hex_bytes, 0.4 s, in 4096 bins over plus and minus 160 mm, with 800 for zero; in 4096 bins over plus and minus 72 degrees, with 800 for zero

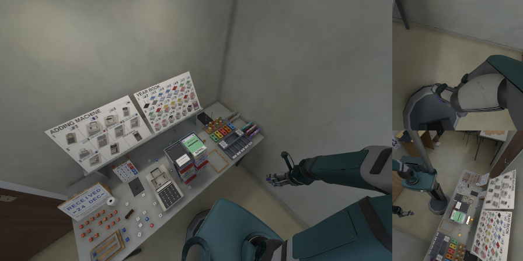R 373 681 173, -60 80 -5, 80 60 7, 0, tips 49 49 118, 21 48 122, 6 38 106. Base. Camera 1077, 0 81 59, 100 0 0

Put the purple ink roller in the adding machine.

8027F9808800800800FFF8008008008008008008008008008008006C9
